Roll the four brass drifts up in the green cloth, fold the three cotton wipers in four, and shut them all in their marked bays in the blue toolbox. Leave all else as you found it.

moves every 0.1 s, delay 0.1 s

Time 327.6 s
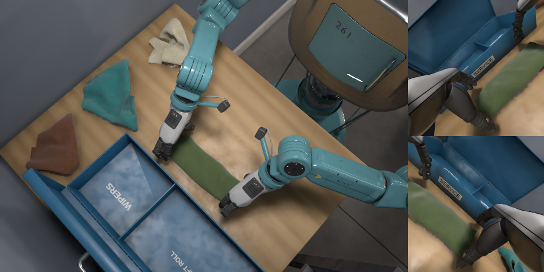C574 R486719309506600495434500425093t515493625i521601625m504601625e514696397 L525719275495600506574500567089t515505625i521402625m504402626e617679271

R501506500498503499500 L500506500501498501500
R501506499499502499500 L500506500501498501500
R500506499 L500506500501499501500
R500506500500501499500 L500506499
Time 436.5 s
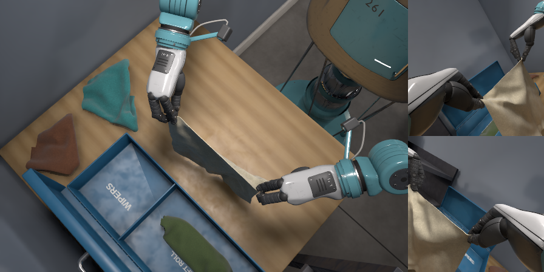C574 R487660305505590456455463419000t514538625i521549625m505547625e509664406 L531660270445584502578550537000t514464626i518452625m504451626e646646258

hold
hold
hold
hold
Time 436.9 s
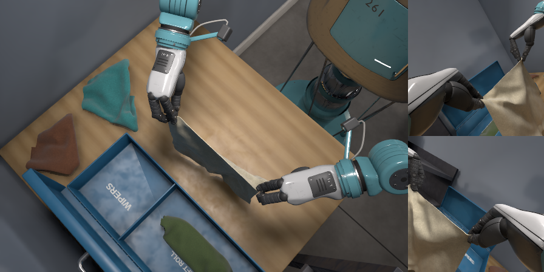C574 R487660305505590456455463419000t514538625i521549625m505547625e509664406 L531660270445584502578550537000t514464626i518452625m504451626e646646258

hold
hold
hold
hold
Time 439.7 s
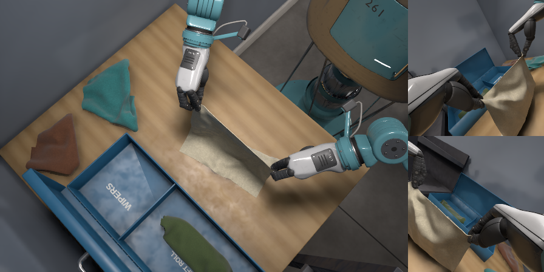C574 R499681321508594466453474416000t514538625i521549625m505547626e517672424 L543681285457590504583537542000t514464626i518452625m504452626e650657263

R508511509502500499500 L508511509
R508512509502500499500 L507511510501499497500
R507512509502500500500 L507512509501499497500
R507512510502500500500 L507512509501499497500
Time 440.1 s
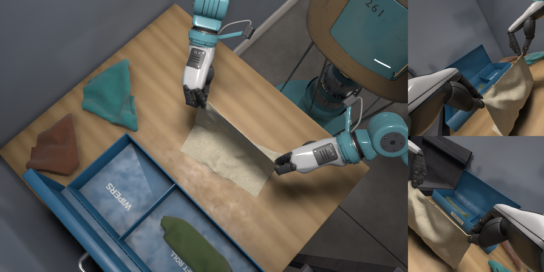C574 R503686325509595469453476415000t514538625i521549625m505547626e519673428 L546686289461592505584533543000t514464626i518452625m504452626e651659264

R507512510502500500500 L507512509
R507511509502500499500 L507512509500500497500
R507511508502500499500 L507512509501500497500
R507512508 L507511509501499497500
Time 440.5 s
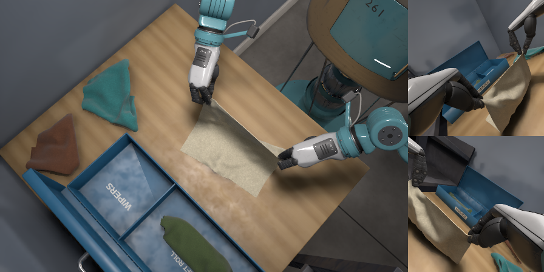C574 R506691329509595472453479414000t514538625i521549625m505547626e521674432 L549691293464593505585530544000t514464626i518452625m504451626e652662265

R508512509502500500500 L507512509501499497500
R507512509 L507512509
R506511508502500499500 L506511508501500498500
R505509507 L505509507501499498500e500502501
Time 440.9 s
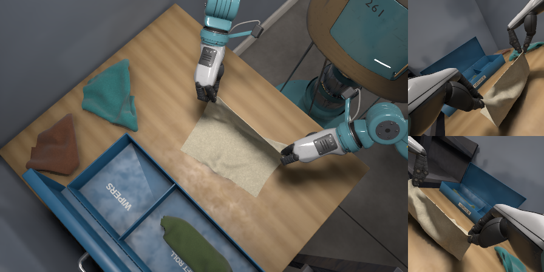C574 R509697332510596474452481414000t514538625i521549625m505547626e523675436 L553697297467594506585526545000t514464626i518452625m504451626e653665267

R504507505501500500500 L504507505501499498500
R503505504501500500500 L503505503
R502503502
L500500501
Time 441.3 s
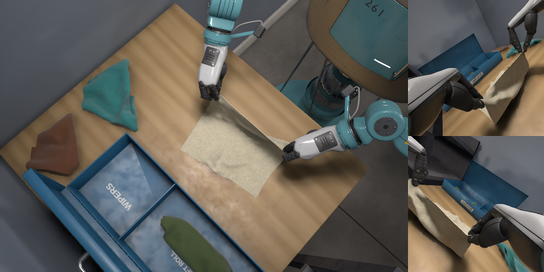C574 R510699334510596475452483414000t514538625i521549625m505547626e524675438 L554699299469595507585524546000t514464626i518452625m504451626e652665268

hold
L500500500
hold
hold
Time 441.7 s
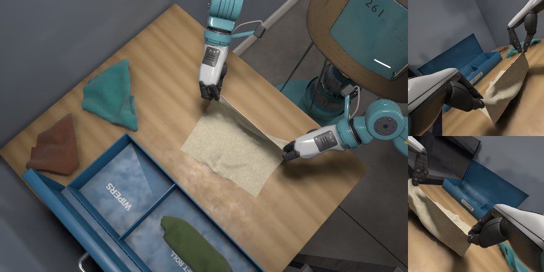C574 R510699334510596475452483414000t514538625i521549625m505547626e524675438 L554699299469595507585524546000t514464626i518452625m504452626e652665268

hold
L500500499
hold
hold
hold
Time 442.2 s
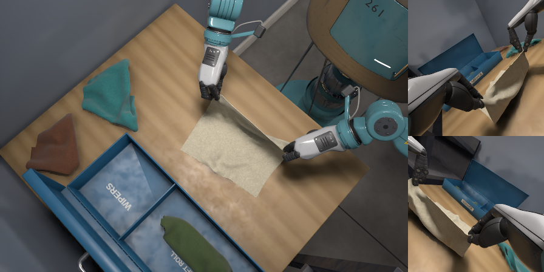C574 R510699334510596475452483414000t514538625i521549625m505547626e524675438 L554699299469595507585524546000t514464626i518452625m504451626e652665268

hold
hold
hold
hold
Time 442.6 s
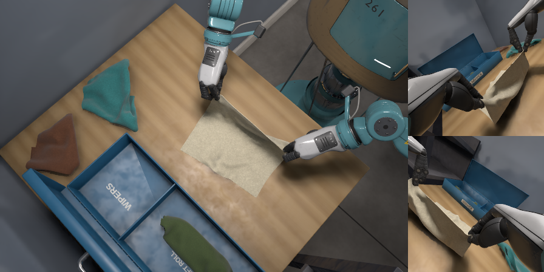C574 R510699334510596475452483414000t514538625i521549625m505547626e524675438 L554699299469595507585524546000t514464626i518452625m504451626e652665268

hold
hold
hold
hold
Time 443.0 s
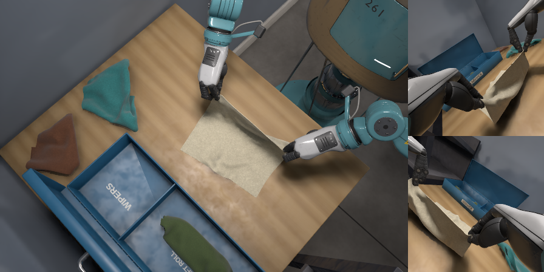C574 R510699334510596475452483414000t514538625i521549625m505547626e524675438 L554699299469595507585524546000t514464626i518452625m504451626e652665268

hold
hold
hold
hold
hold
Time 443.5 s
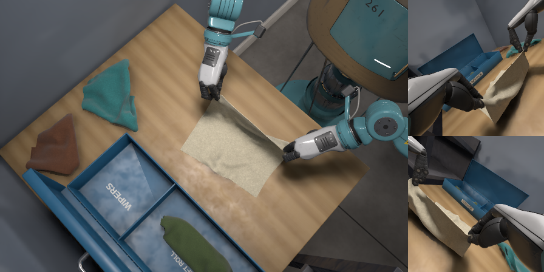C574 R510699334510596475452483414000t514538625i521549625m505547626e524675438 L554699299469595507585524546000t514464626i518452625m504452626e652665268

hold
hold
hold
hold
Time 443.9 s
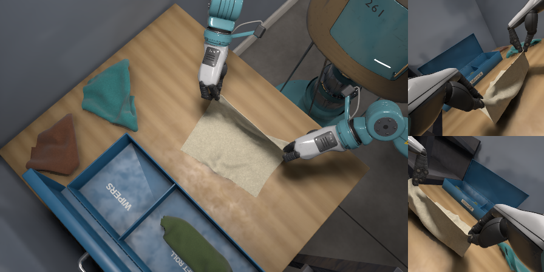C574 R510699334510596475452483414000t514538625i521549625m505547626e524675438 L554699299469595507585524546000t514464626i518452625m504452626e652665268

hold
hold
R498501498 L498502499499500501500
R495502495500499500500 L496503497499499502500
